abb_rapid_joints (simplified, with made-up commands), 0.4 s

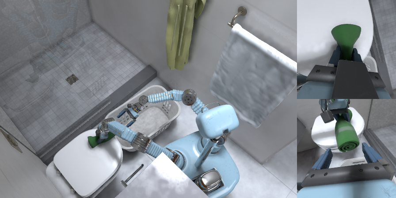R joints -26 67 28 70 29 33 92, 457 377 575, -18 87 -45, 98 20 0, 94. L joints 31 9 -2 104 -50 46 76, 416 579 561, 8 43 -90, 98 -18 1, 38. Torso joints 172. Camera -328 546 2301, 44 -21 -87, -42 -91 0
T_ROB_R: MoveAbsJ [-26.4,66.9,27.8,69.6,28.9,33.1,92.3], v10, fine, tool0;
T_ROB_R: g_MoveTo 94.0;
T_ROB_L: MoveAbsJ [30.8,9.5,-1.6,104.2,-50.0,46.1,76.3], v10, fine, tool0;
T_ROB_L: g_MoveTo 38.1;
Set_torso [172.1];

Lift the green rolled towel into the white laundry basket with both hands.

T_ROB_R: MoveAbsJ [-31.5,73.0,26.0,60.8,28.5,34.0,94.3], v150, fine, tool0;
T_ROB_L: MoveAbsJ [30.9,9.6,-1.5,104.3,-49.6,46.1,75.9], v10, fine, tool0;
T_ROB_L: g_MoveTo 33.1;
